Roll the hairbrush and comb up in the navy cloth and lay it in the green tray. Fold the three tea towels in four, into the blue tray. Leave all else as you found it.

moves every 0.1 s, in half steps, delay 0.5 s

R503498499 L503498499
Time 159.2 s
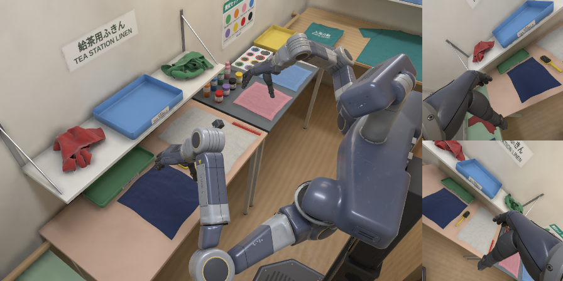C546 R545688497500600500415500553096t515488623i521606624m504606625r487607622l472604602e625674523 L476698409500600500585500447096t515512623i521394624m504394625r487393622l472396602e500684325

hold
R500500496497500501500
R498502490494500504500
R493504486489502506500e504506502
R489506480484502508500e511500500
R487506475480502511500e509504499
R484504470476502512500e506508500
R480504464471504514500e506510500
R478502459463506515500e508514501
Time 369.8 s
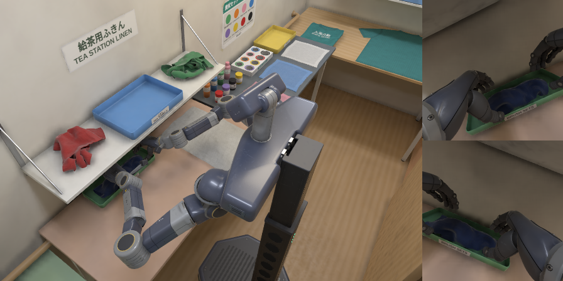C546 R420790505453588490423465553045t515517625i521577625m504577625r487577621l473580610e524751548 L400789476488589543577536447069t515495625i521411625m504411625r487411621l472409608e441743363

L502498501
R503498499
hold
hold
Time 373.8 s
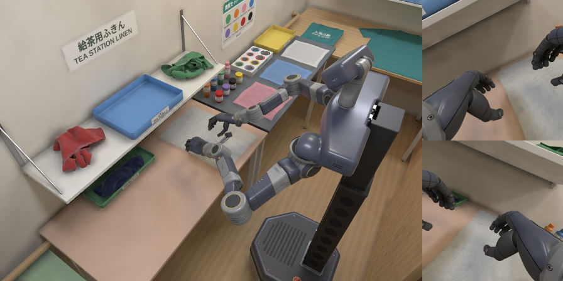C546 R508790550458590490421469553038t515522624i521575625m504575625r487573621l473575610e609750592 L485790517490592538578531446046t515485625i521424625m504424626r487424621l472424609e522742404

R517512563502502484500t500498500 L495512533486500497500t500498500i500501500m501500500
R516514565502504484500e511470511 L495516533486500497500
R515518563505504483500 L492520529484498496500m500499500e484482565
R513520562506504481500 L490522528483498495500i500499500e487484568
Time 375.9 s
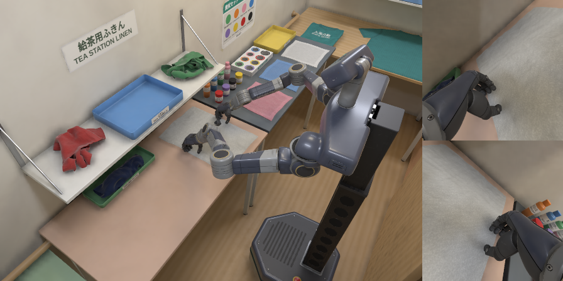C546 R518815594500600500418500557036t515522624i521572625m504572625r487573621l473575610e614740597 L479815538500600500582500443036t515479625i521428625m504427625r487427621l472425610e512738448

R501498498
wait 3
R503502497 L503502499
R503506497 L503506499
R501506498 L502506496
R500506500 L502506496
R501508498
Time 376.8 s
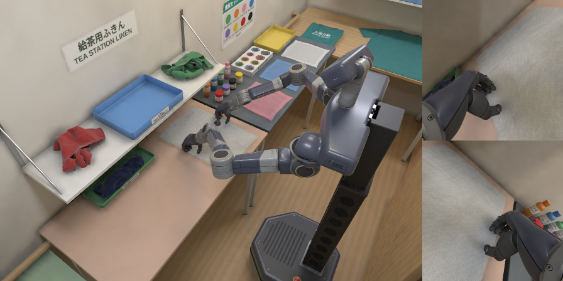C546 R518815594500600500418500557036t515522624i521572625m504572625r487573621l473575610e613739597 L479815538500600500582500443036t515479625i521428625m504427625r487427621l472425610e512738448

hold
Ri501501500 Lt500500499
Rt500500501
Rm500501501 Lm500500501
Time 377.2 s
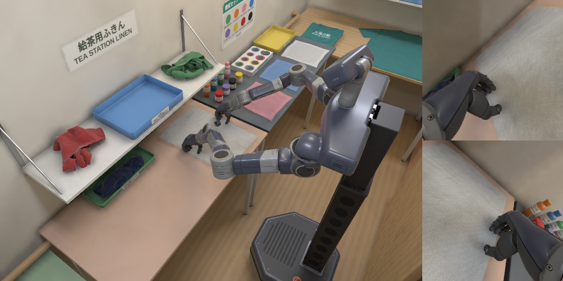C546 R518816594500600500418500557035t515521624i521572625m504572625r487573621l473575610e613740597 L479816537499600500582500443036t515479625i521428625m504427625r487427621l472425610e512739448

Lm500500501
R503508499 Lt500498500i500501500r500505500l500505500
Rm500502500 Lt500493500i500503500m500501500
Lt501492499i500504499
Lm500502500r500502500l500502500
Ri499500500 Lt500498500i500502500r500503500l500503500
Rm500501501 Lt500501501
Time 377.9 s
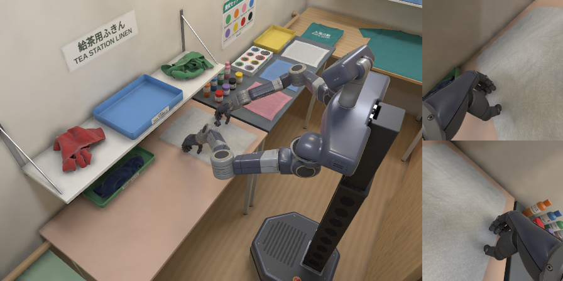C546 R518816594500600500418500557036t515521625i522572625m504572625r487573621l473575610e613740597 L479816538499600500582501443036t515479624i521428625m504428625r487427621l472425610e512739448

Rt501500500 Lt500503501i500500501
Rt500506499i500495500m500496500r500495500l500497500 Lt500498500i500502500m500502500r500502500l500502500
R503506499t500506500m500495500 Lt501489497i500507498m500504499
Ri500495500m500495500r500495500l500497500 Lt502480494i500512497m500507499
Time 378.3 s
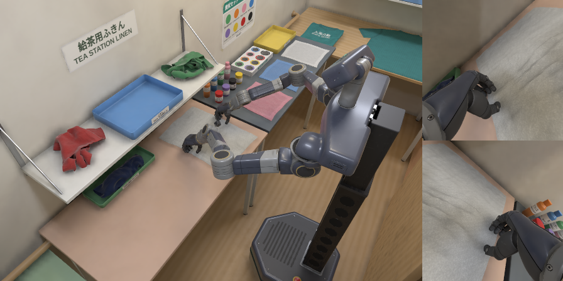C546 R518816594500600500418500557036t515521625i522572625m504572625r487573621l473575610e613740597 L479816538499600500582501443026t516471623i521431624m504430625r487433621l472431610e512739448

Rt500505500i500495500m500495500r500495500l500496500 Lt502480493i500512497m500507499r500501500l500501500
Rt500506500i500495500m500495500l500495500 Lm500505499r500502500l500502500
Ri500495500m500495500r500495500l500495500 L503502499t500492497i500507499m500504500r500504500l500504500
Rt500506500i500495500m500495500r500495500l500494500 L503504499t500491497m500503500
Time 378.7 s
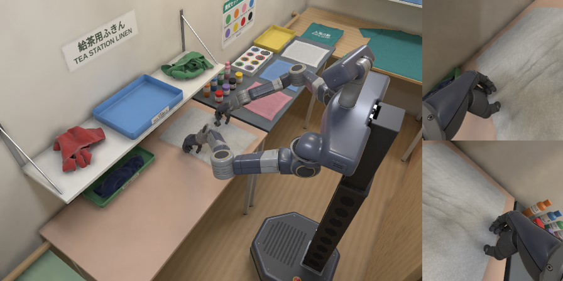C546 R518816594500600500418500557029t515525625i521568625m504568625r487569621l473572610e613740597 L479816538499600500582501443016t516466622i521436624m504433624r488436621l472434610e512739448

Rt500506500i500495500m500495500r500495500l500494499 Li499508498m500503499r500503500l501503500
Rt500506500i500495500m500495500r500495500l500494499 L503504499t500489495i499509497m500504499r500503500l501503500
Rt500506500i500495500m500495500r500495500l500494500 Lt500488495r500503500
Rt500507499i500494500m500495500r500495500 Ll500502500
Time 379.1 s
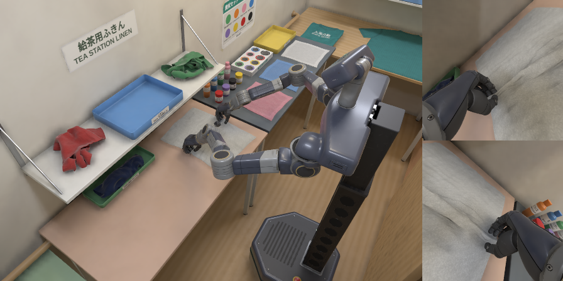C546 R518816594500600500418500557020t515528625i521563625m504563625r487564621l473567610e613740597 L479816537499600500582500443001t517456619i521441623m504439623r488438621l472436610e512739448

Rt500507499i500494500m500495500r500495500l500495500 Li500510497m500504499
Rt500506500i500494500m500495500r500495500l500494500 L501504498r500501500l500501500
Rt500505500i500493499m500495500r500495500l500495500 Lt501487495
Rt500501499m500494499r500495500l500495500 Li499511497m500504499r500501500l500501500
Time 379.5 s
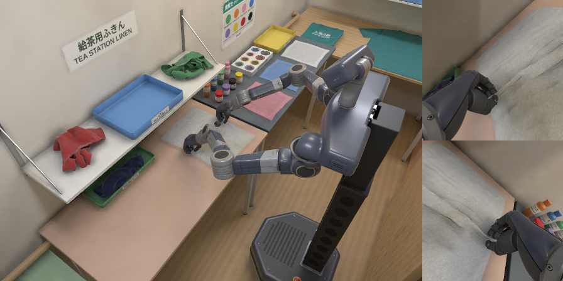C546 R518816594500600500418500557006t515535625i521556626m504556625r487557621l472559609e613740597 L479816538499600500582501443000t517456620i520442624m504441624r488443621l473440610e513739448

Rt501507498m500498499r500496500l500496500 Lr500501500
Rt502517494i499490496m500496497 L501504498t501486494m501505498r500502500l500502500
Rt503527490i498486494m501494496 Lt501485494i500512496m501506498
Rt504531487i498483493m501492496 L501504498
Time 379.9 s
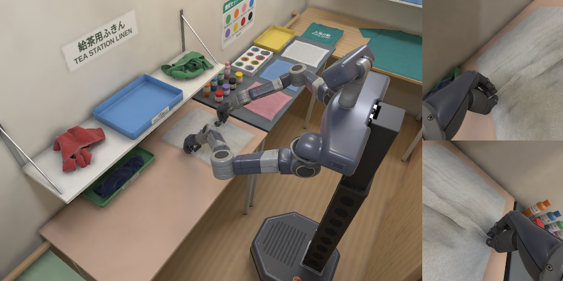C546 R518816594500600500418500557000t515538626i521552626m504552626r487550622l472552609e613740597 L479816537499600500582501443000t517456621i521442624m504442624r488444621l473442610e512739448

Lt501484493r500501500l500501500
Rt504529487 L501504498i499513495r500501500
Ll500501500
hold
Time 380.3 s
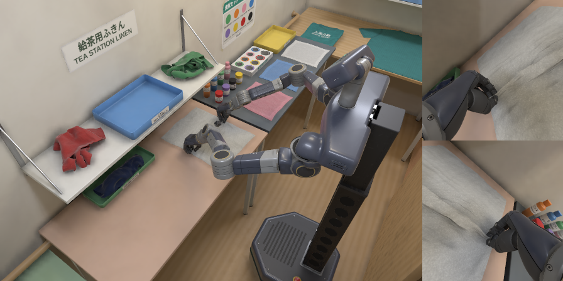C546 R518816594500600500418500557000t514538625i520551626m504552626r487547622l472549609e613740597 L479816538499600500582501443000t517457621i520442625m504442624r488445621l472443610e512739448

hold
R503496497 L501492498500500500500
R503482497501500503500 L501480498502500501500m500506498
R502464496502500505500 L501462498503498503500
R502450496506500507500 L503450497506498507500r500501500
R502446494508498512500e511478509 L506446496508500512500t501483493i500514495l500501500e495474481
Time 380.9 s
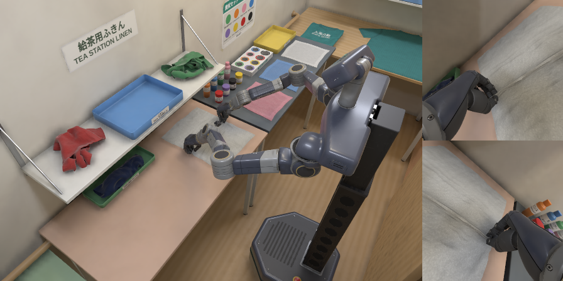C546 R518816594500600500418500557000t515538625i521551626m504552626r487547622l472549609e613740597 L479816538500600500582500443000t517457621i520442625m504443624r488447621l472445610e512739448

R503448493510498517500 L504446495510500517500
R503448493514500519500 L504448495512500518500
R503450493514500519500 L502450494514500519500t501483492i499515494m500506497r500501500
R503450493512500518500e517498505 L502450494514500519500l500501500
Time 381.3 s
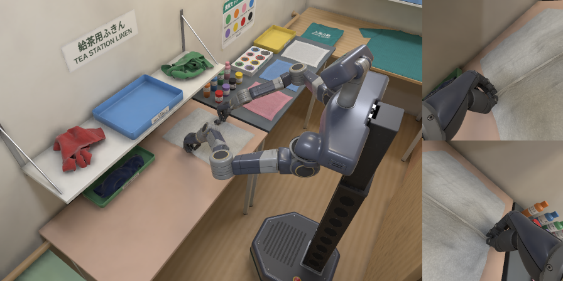C546 R518811594498600501418497557000t515539625i521551626m504550625r487547622l472549609e615738598 L479810538498600502582503444000t517457621i520442625m504444625r488447621l472445610e512736445

R503450493512500518500e516498504 L504450495512500518500
R501450492514500519500e512500503 L503450493512500518500
R500450494513500521500e510502502 L503450493514500519500
R500450494511500520500e510502502 L502452494512500518500
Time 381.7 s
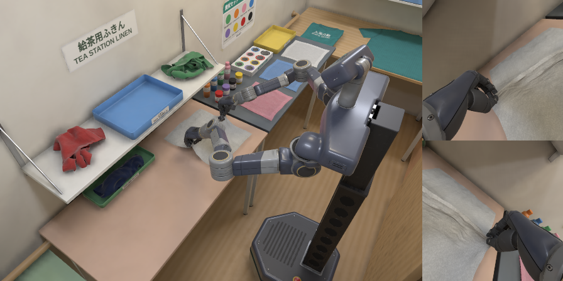C546 R517799593485598510419482555000t515539625i521551626m504550625r487547622l472549609e620736600 L479798537486598510581518444000t517456622i521441626m504443625r488448621l472446610e511733439

R500450494512500518500e508502501 L500452494512500518500
R500450494512500518500e506502500 L500450496512500518500
R500452494512500518500e504504500 L500452494512500518500
R499452493512500518500e502500501 L499452493512500518500
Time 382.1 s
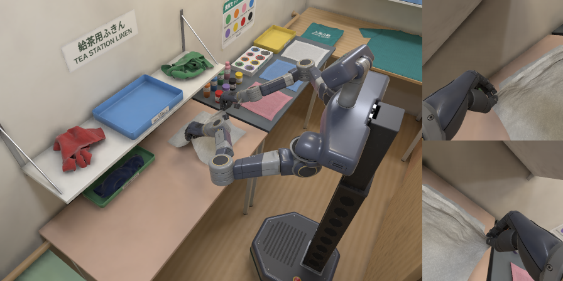C546 R517788592471594520422465553000t515539625i521551626m504550625r487547622l472549609e624735601 L479787536472594520578534447000t516456622i520441625m504444625r488448621l472447610e511732434

R499452493512500518500 L498452495512500518500
R498456495511500515500 L498456495510500517500e501498492
R499462497510500513500 L498462495509500515500
R499472497506500511500 L498472495506500511500
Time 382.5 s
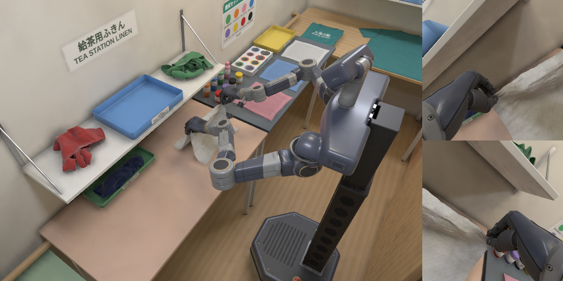C546 R516777591459587528429450549000t515539625i521550626m504550625r487547622l472549609e626736602 L478776536459587528572550451000t516456622i520441625m504444625r488448621l472447610e511732429

R501482498505500509500 L500480496506500507500
R501490498 L501488498
hold
hold
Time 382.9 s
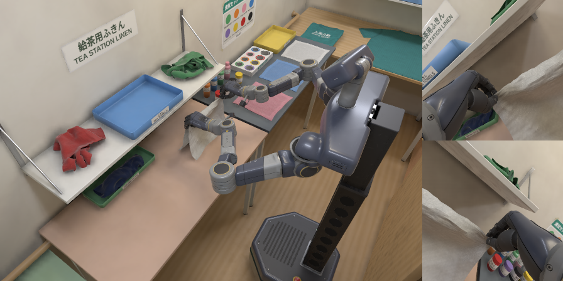C546 R515766590449578535435438544000t515539625i521550626m504550625r487547622l472549609e627736602 L477766535448578535564562456000t516456622i520441625m504444625r488448621l472447610e512732427

hold
hold
hold
hold
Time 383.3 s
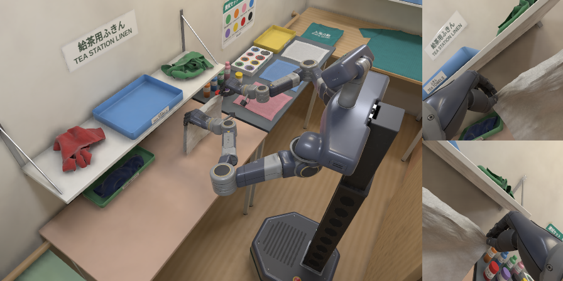C546 R515763590445574538438433542000t515539625i521550626m504550625r487547622l472549609e627736602 L476762535445575538562567458000t516456622i520441625m504444625r488448621l472447610e512732426

R503500497
hold
R503498499
hold
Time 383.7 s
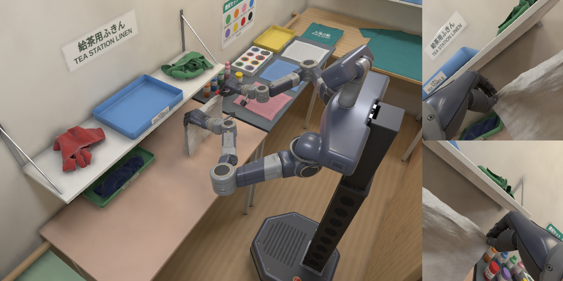C546 R515763590445574538438433542000t515539625i521550626m504550625r487547622l472549609e627736602 L476762535445575538562566458000t516456622i520441625m504444625r488448621l472447610e512732426

hold
hold
hold
hold
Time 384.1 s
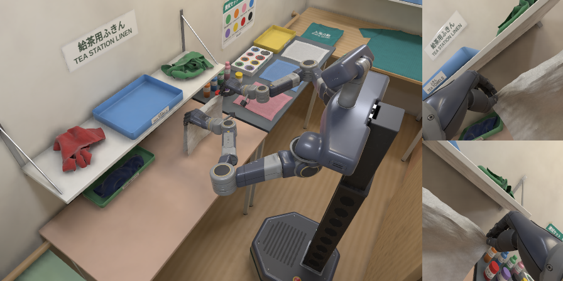C546 R515763590445574538438433542000t515539625i521550626m504550625r487547622l472549609e627737602 L476762535445575538562566458000t516456622i520441625m504444625r488448621l472447610e512732426

hold
R503500497 L503500497
R509500493499502497500 L509500493498500499500
R517500490497502497500 L518502488497500497500
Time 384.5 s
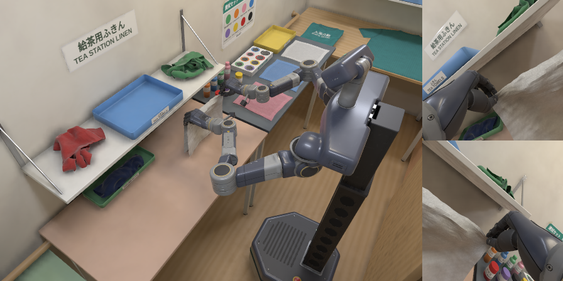C546 R515763590445574538438433542000t515539625i521550626m504550625r487547622l472549609e627736602 L476762535445575538562566458000t516456622i520441625m504444625r488448621l472447610e512732426

R527502483496500494500e507490503 L527504481496500494500e501490492
R535506478495500491500e511488505 L534508475494500493500e501488487
R536506476495500491500e509492504 L537510474493500491500e503490488
R535510478493500491500e510496502 L536514476493500491500e502496490
R534516480493500491500e510498502 L535516478495500491500e504498491
R533520479495500491500 L533520477495500491500
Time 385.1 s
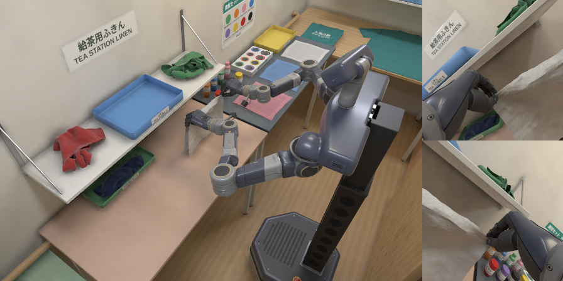C546 R518764588447577536437436544000t515539625i521550626m504550625r487547622l472549609e628736602 L480763532447577536563564457000t516456622i520441625m504444625r488448621l472447610e512732424

R531522476495500491500 L533522479493500491500
R531524478495500491500 L530524480493500491500
R530524480495500491500 L530526480495500491500
R530526480493500491500e504504500 L530526480494500493500e502504494
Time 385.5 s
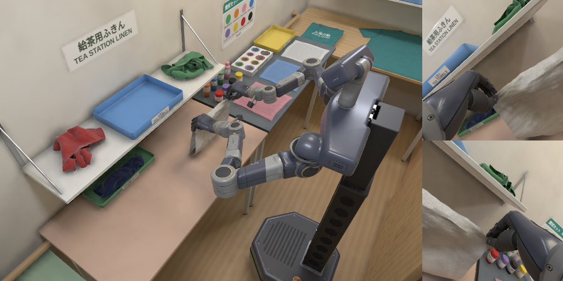C546 R526766583453582533433443547000t515539625i521550626m504550625r487547622l472549609e631735603 L488767527452582533567558454000t516456622i520441625m504444625r488448621l472447610e513730421

R530528480493500491500e504504500 L530526480494500493500e502502494
R530528480495500491500e505508498 L528526479495500491500e502506494
R528528479496500494500e505512498 L528528479495500491500e504510495
R527528481496500494500 L529530482494500493500e502512494
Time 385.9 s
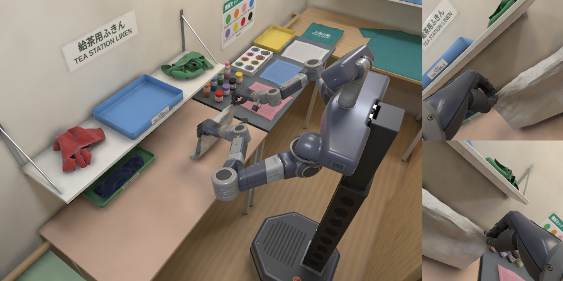C546 R533772578458586529429449549000t515539625i521550626m504550625r487547622l472549609e633737603 L494772523458586529571551451000t516456622i520441625m504444625r488448621l472447610e514732419

R527530481495500491500 L527530481494500493500e503512497
R527530481495500491500 L527530481495500491500e504512495
R527532483494500493500 L527532483495500491500e504514495
R525532482494500493500 L527532483494500493500e503514497
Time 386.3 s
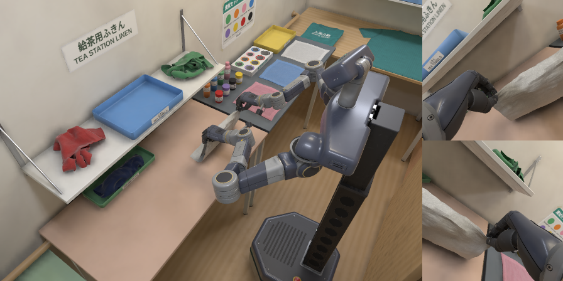C546 R540779573464590525426456551000t515539625i521551626m504550625r487547622l472549609e634738602 L501779518464590525574544449000t516456622i520441625m504444625r488448621l472447610e514733417

R525532482497500492500 L525532482496500494500e504512495
R527532483497500492500 L525532482496500494500e504512495
R527532483496500494500 L525532482496500494500e505514498
R524532484496500494500 L524532484496500494500e505516498
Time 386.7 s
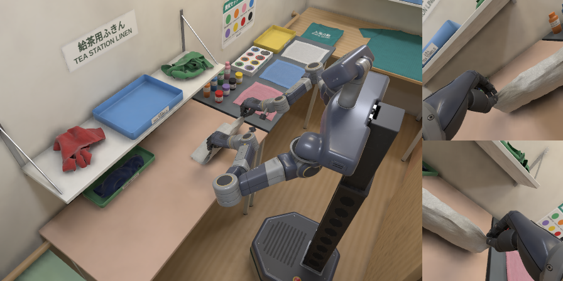C546 R545787569469593521424462553000t515539625i521551626m504550625r487547622l472549609e636741602 L507787514469593521576537447000t516456622i520441625m504444625r488448621l472447610e515736416

R524534484494500493500 L524534484496500494500e505516498
R524534484494500493500 L524534484494500493500e505516498
R522534483496500494500 L524534484494500493500e505516498
R521536485496500494500 L521536485496500494500e505516498
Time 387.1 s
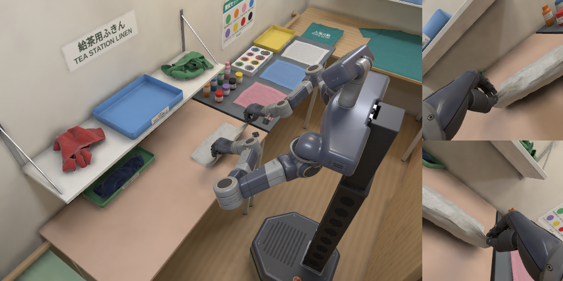C546 R551794566474595518422468554000t515539625i521551626m504550625r487547622l472549609e637744601 L512794510473595518578532446000t516456622i520441625m504444625r488448621l472447610e516739415

R521538487496500494500 L521538487498500495500e505516498
R518538488498500495500 L520538489498500495500e506516500
R515536489497500497500 L515534489497500497500
R515530491497500497500 L513530490497500497500
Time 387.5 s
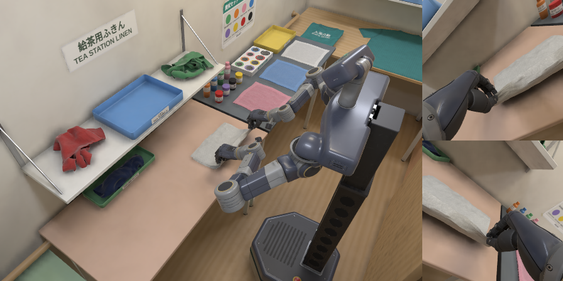C546 R555801563478596515421473555000t515539625i521551626m504550625r487547622l472549609e638748600 L517801507477596515579527445000t516456622i520441625m504444625r488448621l472447610e518743414

R511522494 L510524491497500497500
R507516494 L507516494
hold
hold
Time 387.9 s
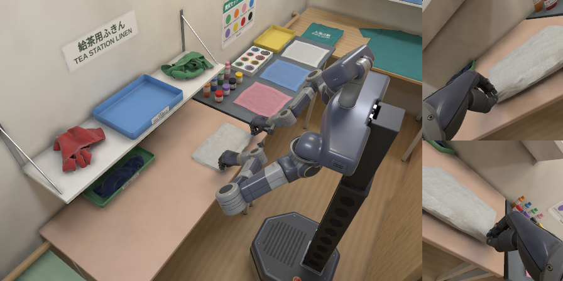C546 R559810560481597513420478555000t515539625i521551626m504550625r487547622l472549609e640751599 L521810504481597513580523445000t516456622i520441625m504444625r488448621l472447610e519747414

L500500500
R502500501
hold
hold
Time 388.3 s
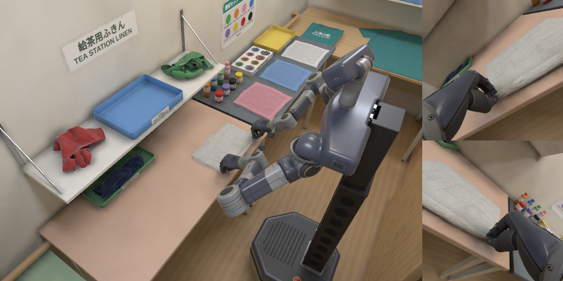C546 R561813559482598512420479556000t515539625i521551626m504550625r487547622l472549609e640753598 L522813503482598512580521444000t516456622i519441625m504444624r488448621l472447610e520749413

R503500499 L503498499
R503498499t503523490i499489495m500498497r500503501l499503500 L505496498t501488495i501512496m501503499r500497500l500497500
R505496498t501504497i500504500m500509500r500511501l498510501 Lt500504500i501500499m500494500r500488501l499491500
Rt500486500i499517500m500520501r499520500l499521501 L503496497t499519503i501490500m500487501r500485500l500482500
R503496497t500480500i499515499m500515500r500520499l501522500 L503496497t498523503i500486500m500486500r500484500l500486500
R503496497t500481501i499516499m500513500 L503496497r500491500l501491500
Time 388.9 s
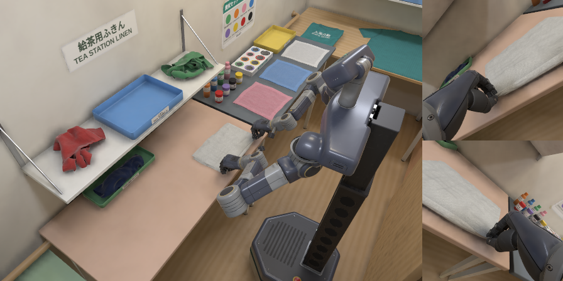C546 R561813559482598512420479555000t515539625i521551626m504550625r487547622l472549609e640753598 L522814503482598512580521444000t516456622i520441625m504444624r488448621l472447610e520749413

Rt500491500r501507500 Li500495500r500494500l501494499
Rt500498500m500503500l501502499 Lt500502500
Ri500501500 L503498499
Ll500499500
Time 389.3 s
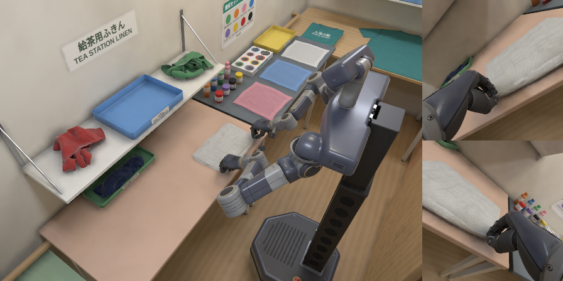C546 R561813559482598512420479556013t515534624i521561626m504564626r487562622l470564611e641753598 L523813503482598512580521444016t516466624i521436625m504435625r488436622l472433610e520749413

hold
hold
Le508514492
Le530542475
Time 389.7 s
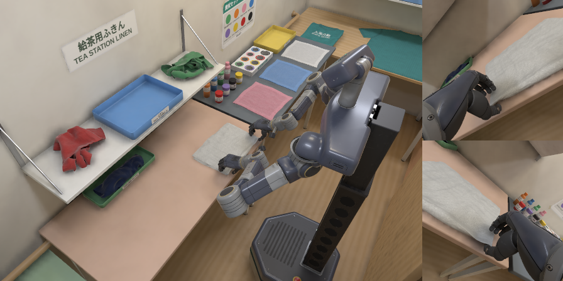C546 R561812558482598512420479556036t515521624i521573625m504572625r488572622l472575609e641753598 L523813503482598512580521444036t515479625i521428625m504428625r487427622l473425609e520749413

L503500499e549564466
Le557570467
Le563570474
Le567566478
Le571562486
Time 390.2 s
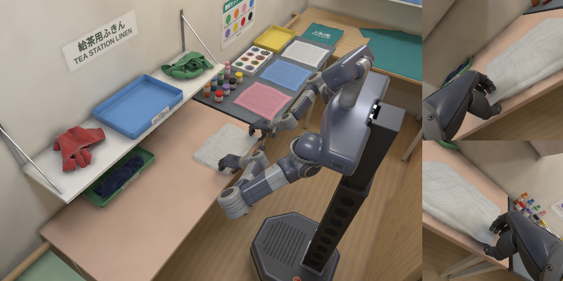C546 R561812559482598512420479556036t515521624i521572625m504572625r488572622l472575609e641753598 L523812503482598512580521444036t515479625i521428625m504428625r487427622l473425609e523753411

Le573560491
Le574556498
Le576552503
R503494497 L505494498e566542508
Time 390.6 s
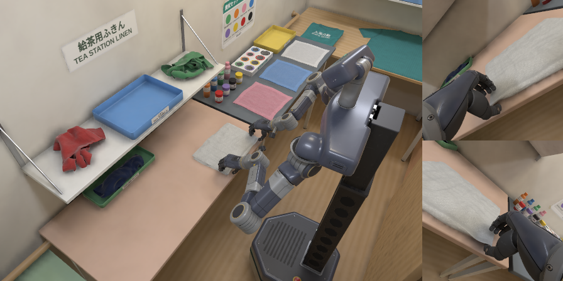C546 R561812558482598512420479556036t515521624i521572625m504572625r488572622l472575609e641753598 L523813503482598511581521445036t515479625i521428625m504428625r487427622l473425609e536768404

R509484493 L510484496e535522504
R512470492 L512472492
R505452493e494482508 L506454496
R497440497e488478508 L496440505
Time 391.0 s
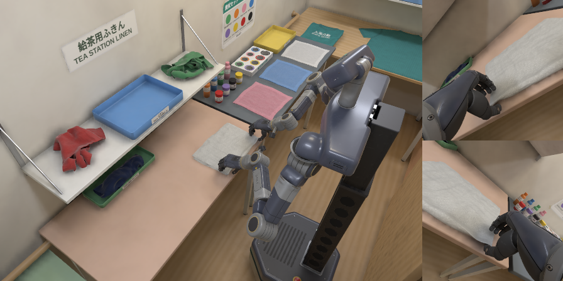C546 R561812558482598512420479556036t515521624i521572625m504572625r488572622l472575609e641753598 L523813503482598511581521445036t515479625i521428625m504428625r487427622l473425609e553780403

R487440499e484480508 L482440517
R482448501e479484504 L476450522500504500500
R482468501501504498500 L476470527500512500500
R484484498502508496500 L476484527500520500500
